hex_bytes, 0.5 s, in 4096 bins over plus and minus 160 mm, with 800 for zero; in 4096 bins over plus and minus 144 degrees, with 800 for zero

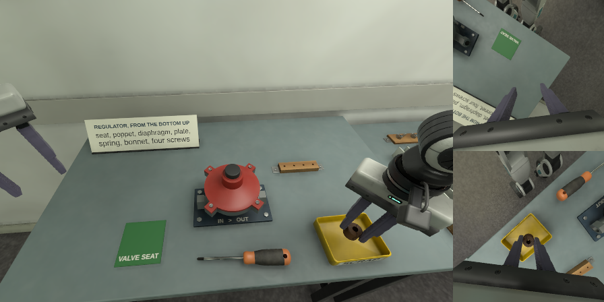R 277 425 178, 0 100 0, -71 0 71, 29. L -367 313 233, 0 100 0, -71 0 -70, 64. Base. Head 0 46. Camera 490, 0 72 70, 100 0 0

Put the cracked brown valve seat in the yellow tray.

7BA7B896F800800800FFB800800800800800800804800800800800800
